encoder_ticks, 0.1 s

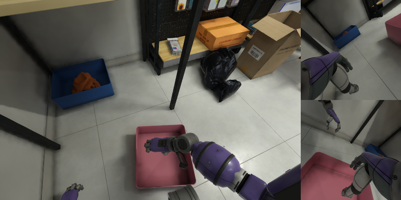R joints 33 22 -19 90 51 -41 -59, 406 -118 208, 3 4 -100, 55 83 5, 70, tips 15 4 124, 21 89 125, 4 89 125, -13 89 122. L joints 17 21 -6 83 2 -10 20, 362 277 162, 9 0 -100, -100 0 -9, 50, tips 15 -14 125, 21 -79 125, 4 -79 125, -12 -80 122. Torso joints 62. Base. Head -22 55. Camera 264 -27 912, 53 -21 -82, -37 -93 0
2419,2293,1829,3071,2633,1579,1381,70,15,4,124,21,89,125,4,89,125,-13,89,122,2244,2282,1976,2994,2070,1932,2272,50,15,-14,125,21,-79,125,4,-79,125,-12,-80,122,62,0,0,2048,1798,2675

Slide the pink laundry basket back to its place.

2345,2326,1881,3130,2655,1615,1407,70,15,4,124,21,89,125,4,89,126,-12,89,122,2244,2281,1976,2995,2070,1931,2272,50,15,-14,125,21,-79,125,4,-79,125,-12,-79,122,62,0,0,2048,1799,2674
